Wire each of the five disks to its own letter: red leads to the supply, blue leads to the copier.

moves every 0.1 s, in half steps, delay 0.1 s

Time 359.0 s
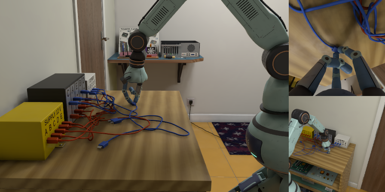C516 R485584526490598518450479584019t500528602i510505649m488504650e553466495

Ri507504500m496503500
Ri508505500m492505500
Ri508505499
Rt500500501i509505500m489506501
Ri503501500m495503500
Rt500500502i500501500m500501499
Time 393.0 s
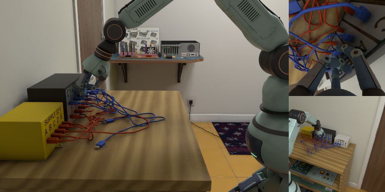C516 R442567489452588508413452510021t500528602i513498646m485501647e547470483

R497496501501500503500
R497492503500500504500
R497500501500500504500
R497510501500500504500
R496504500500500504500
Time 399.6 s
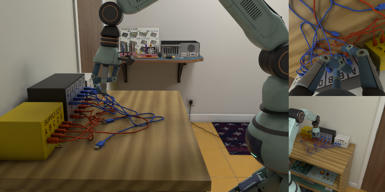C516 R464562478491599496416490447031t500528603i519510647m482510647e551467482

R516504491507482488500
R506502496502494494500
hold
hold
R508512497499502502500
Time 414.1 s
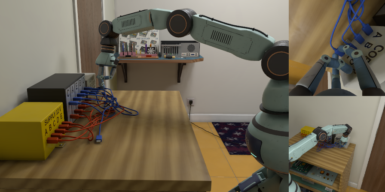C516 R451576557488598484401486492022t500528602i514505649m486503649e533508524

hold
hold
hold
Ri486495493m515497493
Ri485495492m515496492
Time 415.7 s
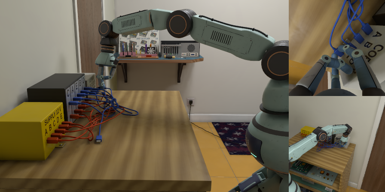C516 R451576557487598484401486492022t500528602i514504648m487500647e533508524

R489506502499476515500
R489506502499476515500
R494504500499486508500
hold
hold
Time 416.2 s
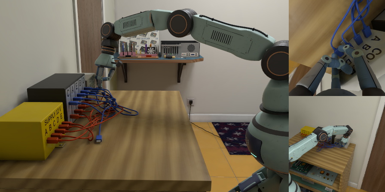C516 R448577557480596480406475475022t500528602i514504648m487500647e534508525

hold
R497498501499498502500
R494498500499498504500
R494498500499500508500
R496498500501500513500
R496498500503500510500
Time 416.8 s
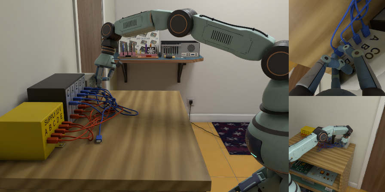C516 R447577557477595479408472474022t500528602i515503648m487500646e535506525

hold
hold
hold
R502498501495500513500
R502498501491500522500
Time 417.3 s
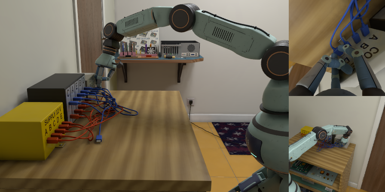C516 R447576557473594481409469474021t500528602i515503648m488499646e536503524

R502498501495500524500
R502500501499500525500
R502500501501500526500
R502502501502500522500
R500502500501502513500
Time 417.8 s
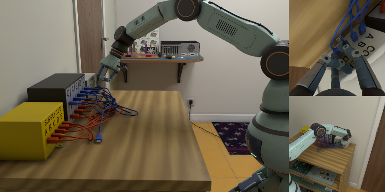C516 R447576557453585477418448475022t500528602i515503648m487498646e542492524

R496500500
R496498500
R497498501
R497502501
R498506499
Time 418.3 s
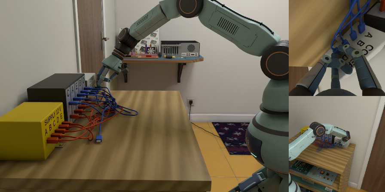C516 R446575557447582478421443475021t500528602i515503648m488498646e543490523

R498502499
R498496499
R498500499
R498506499
R497500501
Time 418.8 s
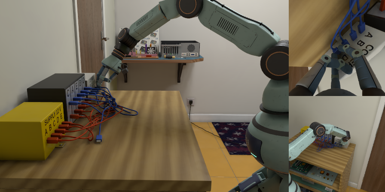C516 R446576557448582478421443475022t500528602i515503648m488498646e543490524

R497494501
R497500501
R498506499
R498504499
R497500501
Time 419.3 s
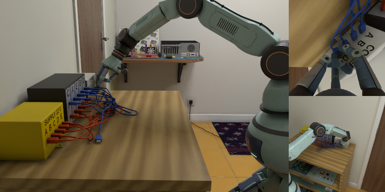C516 R446576557448582478421443475022t500528602i515503648m488498646e542491524

R497498501
hold
hold
hold
R496496499504498501500
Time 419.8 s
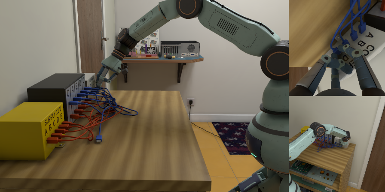C516 R446576557448582478421443475022t500528602i515503648m488498646e542491524

R496492499506498500500
R496500499
R496508499501500503500
R496504499500500504500
R496494500500500506500
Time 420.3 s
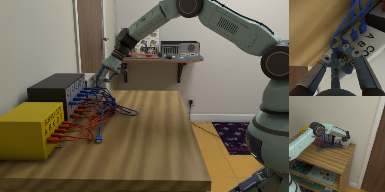C516 R445576557447582480422443473022t500528602i516502648m488498645e542490523

R496500500501500509500
R496508499501500509500
R496502499
R496494500
R496498500499500502500
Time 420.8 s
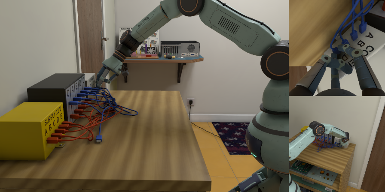C516 R445576557442579481425439473022t500528602i516502648m488497645e543488523

R494506500
R494502500
R494494498
R494498498
R494506500
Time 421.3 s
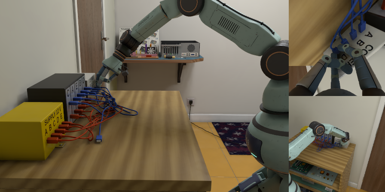C516 R445575557442579480426439474022t500528602i516501648m488497645e543488523

hold
R494500500
hold
hold
hold
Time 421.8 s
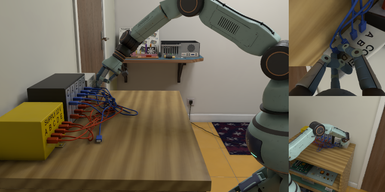C516 R445576557442579480426439474022t500528602i516501648m489496645e543489523

R496498499504500501500
R496496499
R496502499
R496508499502500501500
R496502499
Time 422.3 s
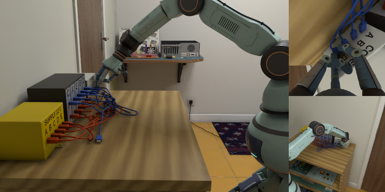C516 R445576557442579482426439473022t500528602i516501648m488497645e543488522

R494494498
R496498500
R496506500
R496502500
R496496499
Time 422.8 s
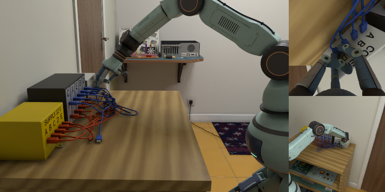C516 R445576557442579482426439472022t500528602i516501648m488497645e543488522

R496500499
R496504499
R496500500
R496496500
R496500499
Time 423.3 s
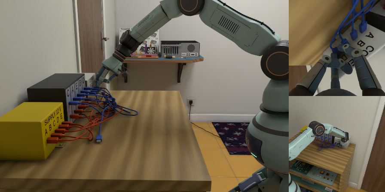C516 R445576557442579482426439472022t500528602i516501648m488497645e543488522

R496506499
R496504500
hold
R496500500
hold
hold
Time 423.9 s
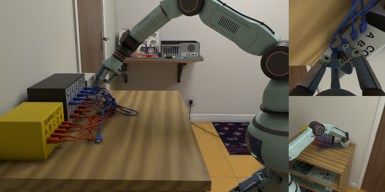C516 R445576557442579482426439472021t500528602i516501648m488497645e543488522

hold
R496496499503500499500
R496494499506500500500
R496500499
R498506499
R497502501
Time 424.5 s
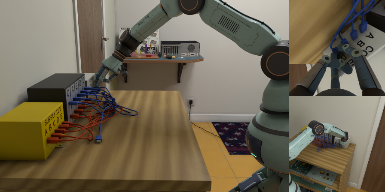C516 R444576557442580484426440471022t500528602i516501648m488497645e543487521

R496498500
R496500500
R496506500
hold
R496502500
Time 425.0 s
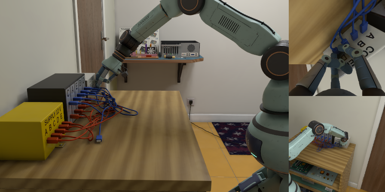C516 R444576557442580484426440471021t500528602i516501648m488497645e543487521

R500502500t500500499
R504502500
R506504500
R508502501m513504496
Rt500500501i486495493m513502495
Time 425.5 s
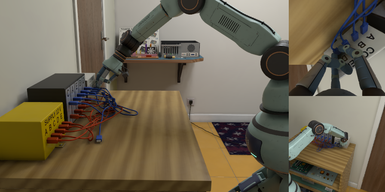C516 R445576557441579484426440471022t500528601i515504648m487499646e544487521

Ri486493493
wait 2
Rt500500501i508505500m492505499
Rt500500499i508505499
R503500499m492505499
R501500498i511505500m494503500
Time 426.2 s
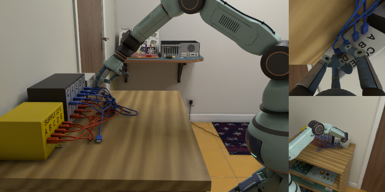C516 R446576558441580484426440471028t500528601i518508647m482504645e544486521

Ri512503502m499500501
Ri511502504m501499501
Rt500500501i505497503
Rt500500502i500494502
Ri498492501
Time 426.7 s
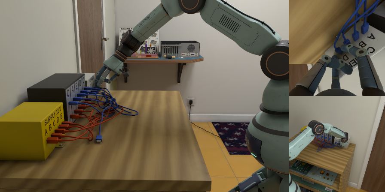C516 R446576558441579484426440471031t500528601i520508648m480504646e544486521

Ri498492501
Ri500495502
Ri503499502
R500502500i506503501
R502488501i508506500
